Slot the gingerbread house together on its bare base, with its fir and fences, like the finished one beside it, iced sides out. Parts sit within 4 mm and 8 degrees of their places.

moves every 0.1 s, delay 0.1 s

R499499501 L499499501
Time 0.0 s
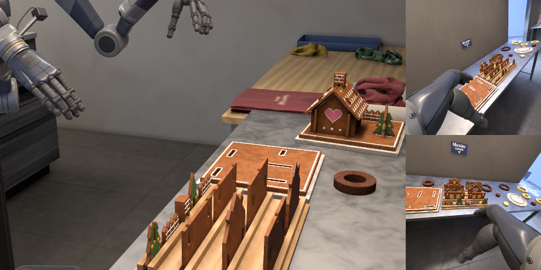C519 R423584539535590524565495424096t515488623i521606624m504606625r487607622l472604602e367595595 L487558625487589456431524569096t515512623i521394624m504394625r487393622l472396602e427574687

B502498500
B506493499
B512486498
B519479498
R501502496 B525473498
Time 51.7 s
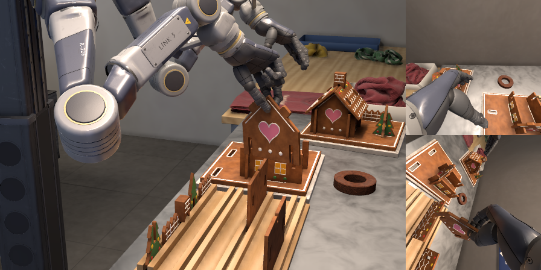C519 R530576504541586469555504584002t516540623i520558624m504556622r490540566l478539560e454565443 L554578611504586450400500493096t515512623i521394624m504394625r487393622l472396602e476588615

R506500515500482500500
R507500516500482501500
R507500516500482501500
R507500516500482500500
R508500517500482500500
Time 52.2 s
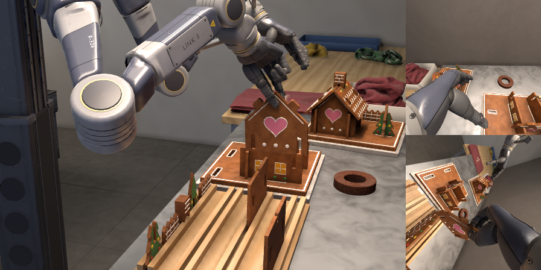C519 R535576513548586485522505597002t516540623i520558624m504556622r490540566l478539560e461561443 L554578611504586450400500493096t515512623i521394624m504394625r487393622l472396602e476588615

R508500517500482500500
R507500516499482500500e520490505
R507500516499482500500e520489505
R507500516500482500500
R507500515499482500500
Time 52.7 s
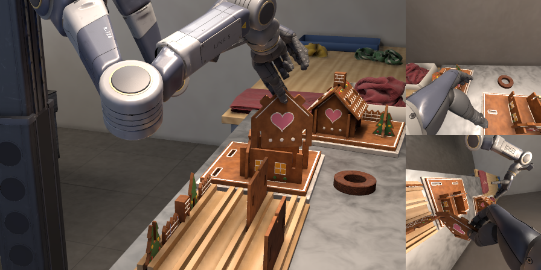C519 R540577523550586501487506599002t516540623i520558624m504556622r490540566l478539560e471556445 L554578611504586450400500493096t515512623i521394624m504394625r487393622l472396602e476588615

R507500515499482499500
R507500516499482499500
R507501515499482500500
R507501515499482500500
R507501515499482500500
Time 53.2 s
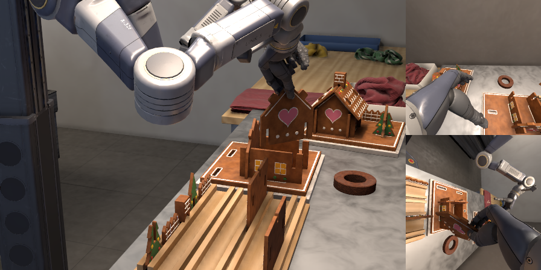C519 R545577532547587517454508589002t516540623i520558624m504556622r490540566l478539560e483553452 L554578612504586450400500493096t515512623i521394624m504394625r487393622l472396602e476588615

R507500515499482500500
R508501515499482499500
R508502515499482499500e521487523
R507502515499482500500e521486525
R507502515499482500500e520488529
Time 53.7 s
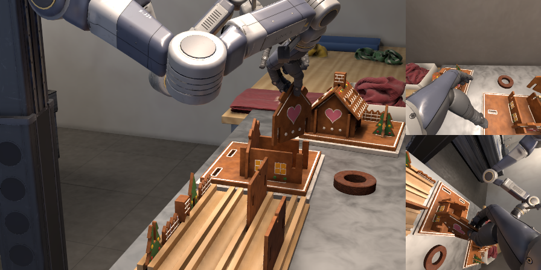C519 R550579541539587531426509567001t516541623i520558624m504556622r490540566l478539560e495547464 L554578612504586450400500493096t515512623i521394624m504394625r487393622l472396602e476588615

R508503516499482500500e519487532
R509504516499482499500e518485535
R508505515499483499500e516487537
R507507514499485500500e512488537
R505510511499488500500e509490533
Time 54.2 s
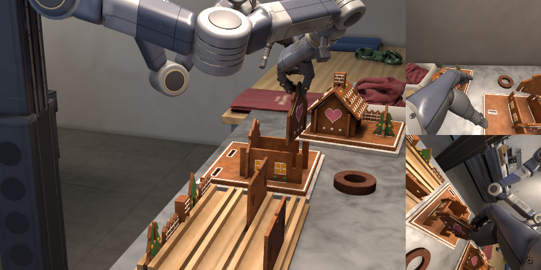C519 R554581550526588541408510538001t516541623i520558624m504556622r490540566l478539560e505540481 L555578612504586450400500493096t515512623i521394624m504394625r487393622l472396602e476588615

R502511506500493499500
R499512501
hold
R498502498
hold
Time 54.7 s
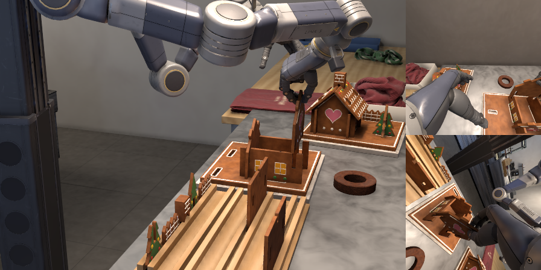C519 R556587554521588543404510526001t516541623i520558624m504556622r490540566l478539560e507539490 L554578612504586450400500493096t515512623i521394624m504394625r487393622l472396602e476588615

hold
R499500499499499500500
R499502498499498500500
R499505499
R499506499
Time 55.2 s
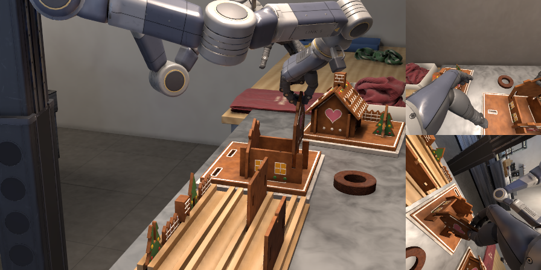C519 R556587554521588543404511525001t516541623i520558624m504556622r490540566l478539560e507539491 L554578612504586450400500493096t515512623i521394624m504394625r487393622l472396602e476588615

R498508499
R498510499
R498514499
R499519499
R499522500
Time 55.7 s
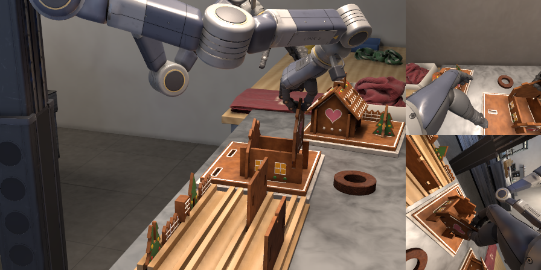C519 R556592554521588543404511525001t516540623i520558623m504556622r490540566l478539560e507541492 L554578612504586450400500493096t515512623i521394624m504394625r487393622l472396602e476588615

R498522500
R498520499
R499519499
R499515499
R498511499
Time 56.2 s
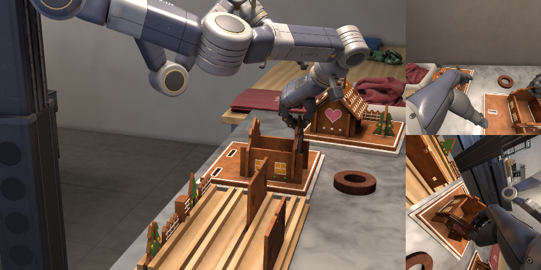C519 R556603554521588543404510525001t516540623i520558623m504556622r490540566l478539560e506545495 L554578612504586450400500493096t515512623i521394624m504394625r487393622l472396602e476588615

R498510498
R498509498
R498506498
hold
hold
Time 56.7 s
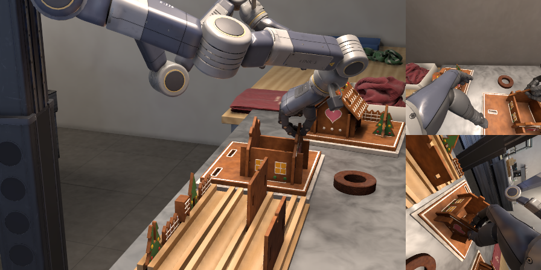C519 R557607554521588543404511525001t516540623i520558623m504556622r490540566l478539560e505546497 L554578612504586450400500493096t515512623i521394624m504394625r487393622l472396602e476588615

R498501499t501511496i500494498m500496498
Rt500504499i500498500m500499500
R499500499t500499500i500501500m500501500
R499499500t500498500i500502500m500502500
Rt500497500i500503500m500503500
Rt500496500i500504500m500504500
Rt500489500i501509501m501509502
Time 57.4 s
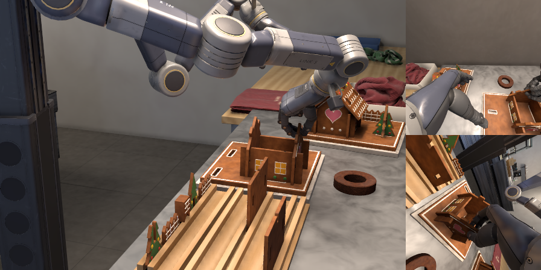C519 R557607554521588543404511525006t516538624i520560624m503558622r490540566l478539560e505546498 L554578612504586450400500493096t515512623i521394624m504394625r487393622l472396602e476588615

Rt500489500i502507501m502508502
Ri503504501m502505502
Rt500496501m502502502
Rm501501501
R497499498
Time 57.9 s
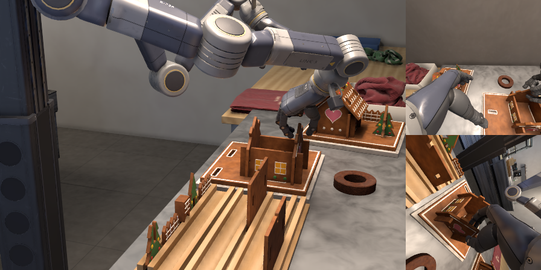C519 R557607554521588543404511525027t515526624i523568625m506568625r490540566l478539560e505546498 L554578612504586450400500493096t515512623i521394624m504394625r487393622l472396602e476588615

Rm500501500
hold
hold
R497490501
R496480502e503492494
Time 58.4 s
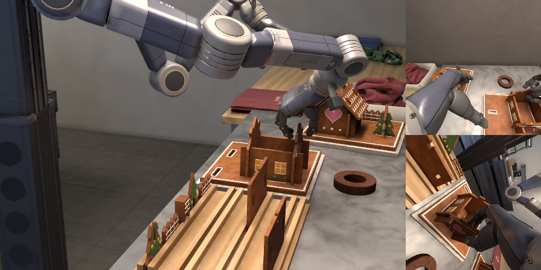C519 R556607554521588543404511525028t515525625i523568625m506569625r490540566l478539560e505546497 L554578612504586450400500493096t515512623i521394624m504394625r487393622l472396602e476588615

R495474502e504489492
R491472503499500502500
R481474507496502506500
R472479511493503510500
R468487512492503513500
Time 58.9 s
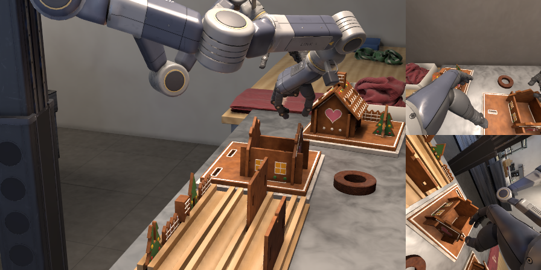C519 R552594556517590540404507526028t515525625i523568625m506569625r490540566l478539560e506542492 L554578612504586450400500493096t515512623i521394624m504394625r487393622l472396602e476588615

R468495511492503513500
R473505509493503511500
R480512506495502508500
R488514502497501505500e500503507
R495513500
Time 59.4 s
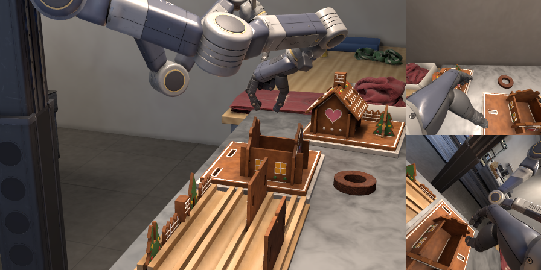C519 R537594562499596527405491531028t515525625i523568625m506569625r490540566l478539560e506545496 L554578612504586450400500493096t515512623i521394624m504394625r487393622l472396602e476588615

R498507499
hold
hold
hold
hold
R500500499
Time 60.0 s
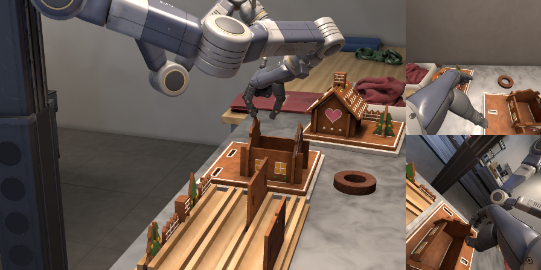C519 R536597562498597526406489531028t515525625i523568625m506569625r490540566l478539560e505546496 L554578612504586450400500493096t515512623i521394624m504394625r487393622l472396602e476588615

hold
hold
hold
R499502500499500500500
R499506500
R498506500
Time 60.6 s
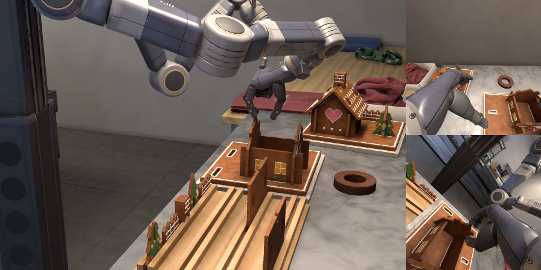C519 R536598562498597525406490532028t515525625i523568625m506569625r490540566l478539560e505546497 L554578612504586450400500493096t515512623i521394624m504394625r487393622l472396602e476588615

R498504498
R498504498
R498505498
R499506498i500500501
R499507499
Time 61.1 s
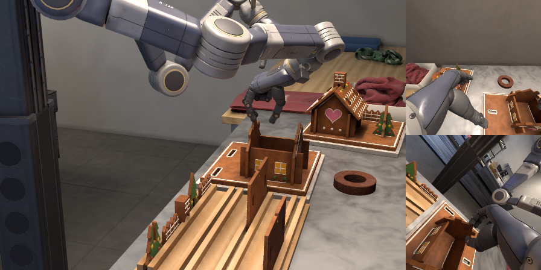C519 R536600562497597525406489531028t515525625i524569625m506569625r490540566l478539560e505547497 L554578612504586450400500493096t515512623i521394624m504394625r487393622l472396602e476588615

Rm501500501
hold
R499504498
hold
R498503497i499499499m502502501
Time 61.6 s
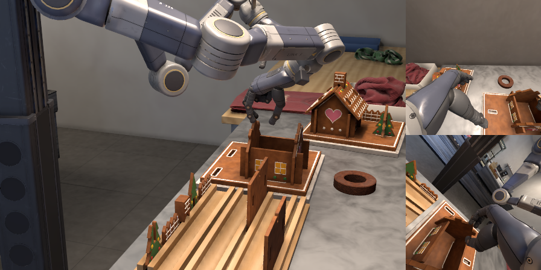C519 R536601562497597526406489531029t515525625i524570626m506568625r490540566l478539560e505547497 L554578612504586450400500493096t515512623i521394624m504394625r487393622l472396602e476588615

R497499490i499498499
R496495481500500498500
R494495467501500497500
R492497456502501496500m501503502e489507455
R492501448502501496500e484508452
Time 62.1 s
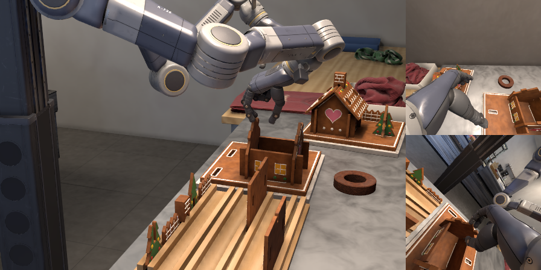C519 R534597553500596528405491531029t515525625i524570625m506568624r490540566l478539560e503549488 L554578612504586450400500493096t515512623i521394624m504394625r487393622l472396602e476588615

R491505445501501497500e480510455
R491501449503501496500m500500499e478509459
R490501451503500496500i500501501e476507463
R490503453502500496500i500501500m499499499e474507467
R491506455502501496500e475507472
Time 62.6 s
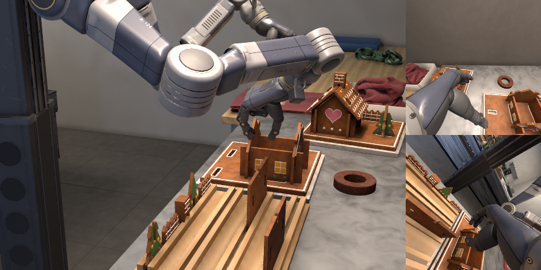C519 R530599525508594533406497533029t515525625i523569626m507570625r490540566l478539560e491554463 L555578611504586450400500493096t515512623i521394624m504394625r487393622l472396602e476588615

R493510462502501497500e478506479
R494513471502500498500e484505487
R497514483
R499513494
R498507500
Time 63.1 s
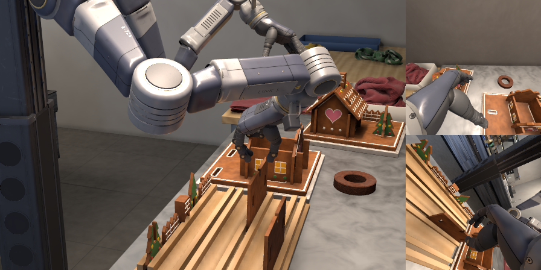C519 R527605509513592536406500534029t515525625i523569625m506569625r490540566l478539560e480557453 L554578611504586450400500493096t515512623i521394624m504394625r487393622l472396602e476588615

R498502501
hold
hold
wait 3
R500499501
hold
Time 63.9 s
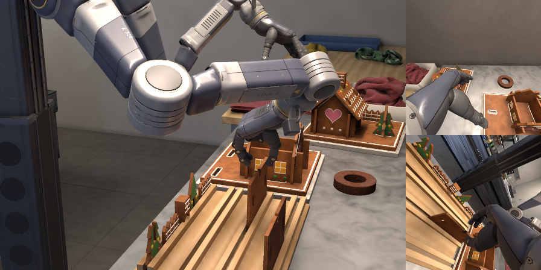C519 R527607509513593535406500534029t515525625i523569625m506569625r490540566l478539560e479558453 L554578611504586450400500493096t515512623i521394624m504394625r487393622l472396602e475588615

hold
hold
R498506500500501500500t500506500i500496500m500495500
R498513500
R498517500i500496500m500495500
